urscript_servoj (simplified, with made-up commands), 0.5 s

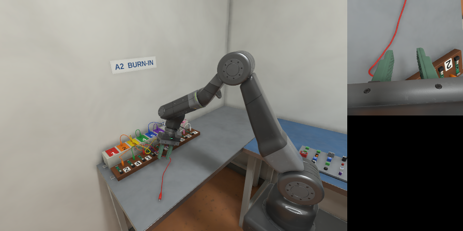R joints -18 39 78 31 60 15, 561 211 902, -3 47 -88, 22 87 45, 37. Torso joints 390. Base. Camera 0 564 1406, 73 -57 -39, -64 -77 -7
servoj([-0.3141, 0.6772, 1.3571, 0.5492, 1.0502, 0.2632])
rq_move(170)
set_torso([0.390])
set_base([0.000, 0.000, 0.0000])

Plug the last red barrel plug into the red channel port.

servoj([-0.4295, 0.7699, 1.2991, 0.6800, 1.3215, 0.7920])
set_base([0.000, 0.000, 0.0004])
